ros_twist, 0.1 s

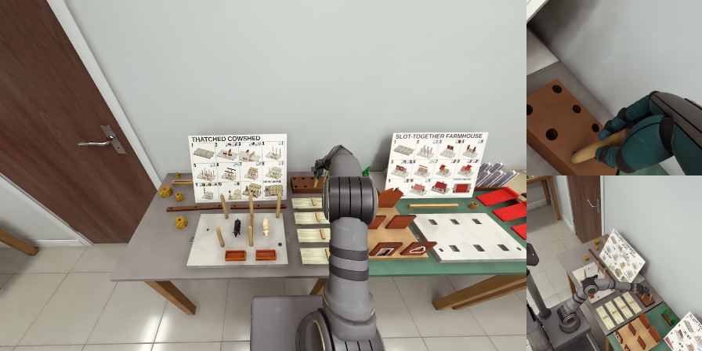R 622 -103 104, 0 0 -100, 100 0 0, 6, tips 13 29 105, 20 47 106, 6 48 106. Base. Camera 23 157 662, 74 -2 -68, -2 -100 0

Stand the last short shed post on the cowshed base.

twist: {linear: {x: 0.001, y: 0.000, z: 0.099}, angular: {x: 0.00, y: 0.00, z: 0.00}}
gripper: {position: 0.000}
thumb: {thumb_x: 0.000, thumb_y: 0.000, thumb_z: 0.000}
index: {index_x: 0.000, index_y: 0.000, index_z: 0.000}
middle: {middle_x: -0.004, middle_y: -0.011, middle_z: -0.009}
cmd_vel: {linear: {x: 0.000, y: 0.000}, angular: {z: 0.00}}
